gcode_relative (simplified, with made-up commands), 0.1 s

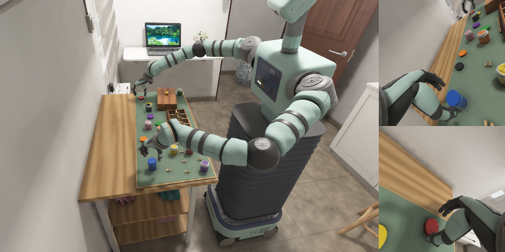R 638 -477 44, 0 0 -100, 94 -34 0, 50, tips 12 8 105, 20 71 105, 5 71 105. L 603 129 88, -1 -1 -100, -79 61 0, 50, tips 12 -8 104, 20 -70 105, 5 -70 105. Base. Camera 617 729 695, -20 -77 -60, -98 21 6

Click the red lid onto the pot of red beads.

T1 G91 G1 X-0.2 Y-0.5 Z0.2 A0.0 B0.0 C0.0 S50.4
T2 G91 G1 X-8.2 Y14.4 Z12.1 A0.1 B-0.1 C3.4 S50.8
